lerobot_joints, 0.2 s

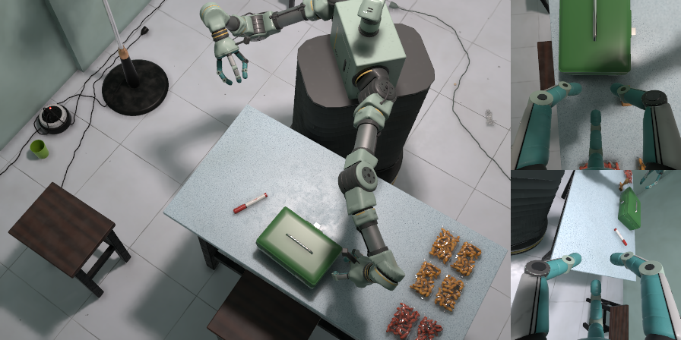R joints 55 14 -17 96 -143 143 153, 473 -30 904, -21 77 -60, 83 46 30, 50, tips 0 -33 146, 28 17 147, -28 17 147. L joints 118 55 100 49 26 127 106, 269 724 851, 31 -36 -88, -38 -89 23, 50, tips 0 33 146, 28 -16 147, -28 -17 146. Torso joints 198. Camera 627 1182 2678, -7 -43 -90, -98 20 -2
{"right_j1.pos": 54.8, "right_j2.pos": 13.6, "right_j3.pos": -17.0, "right_j4.pos": 96.2, "right_j5.pos": -143.3, "right_j6.pos": 142.9, "right_j7.pos": 152.9, "right_grip.pos": 35, "right_thumb_x.pos": 0.0, "right_thumb_y.pos": -33.0, "right_thumb_z.pos": 146.2, "right_index_x.pos": 28.4, "right_index_y.pos": 16.5, "right_index_z.pos": 146.6, "right_middle_x.pos": -28.4, "right_middle_y.pos": 16.5, "right_middle_z.pos": 146.6, "left_j1.pos": 117.5, "left_j2.pos": 54.7, "left_j3.pos": 99.6, "left_j4.pos": 48.9, "left_j5.pos": 26.1, "left_j6.pos": 127.1, "left_j7.pos": 106.1, "left_grip.pos": 35, "left_thumb_x.pos": 0.0, "left_thumb_y.pos": 33.4, "left_thumb_z.pos": 146.4, "left_index_x.pos": 28.3, "left_index_y.pos": -16.1, "left_index_z.pos": 146.6, "left_middle_x.pos": -28.4, "left_middle_y.pos": -16.5, "left_middle_z.pos": 146.5, "t1.pos": 198.1}

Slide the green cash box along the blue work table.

{"right_j1.pos": 55.5, "right_j2.pos": 13.6, "right_j3.pos": -17.2, "right_j4.pos": 96.0, "right_j5.pos": -143.0, "right_j6.pos": 142.9, "right_j7.pos": 153.4, "right_grip.pos": 35, "right_thumb_x.pos": 0.0, "right_thumb_y.pos": -33.3, "right_thumb_z.pos": 146.3, "right_index_x.pos": 28.5, "right_index_y.pos": 16.5, "right_index_z.pos": 146.4, "right_middle_x.pos": -28.5, "right_middle_y.pos": 16.5, "right_middle_z.pos": 146.4, "left_j1.pos": 118.4, "left_j2.pos": 54.5, "left_j3.pos": 99.3, "left_j4.pos": 48.6, "left_j5.pos": 25.4, "left_j6.pos": 127.3, "left_j7.pos": 106.4, "left_grip.pos": 35, "left_thumb_x.pos": 0.0, "left_thumb_y.pos": 33.8, "left_thumb_z.pos": 146.9, "left_index_x.pos": 28.7, "left_index_y.pos": -16.1, "left_index_z.pos": 146.7, "left_middle_x.pos": -28.2, "left_middle_y.pos": -16.2, "left_middle_z.pos": 146.5, "t1.pos": 173.5}
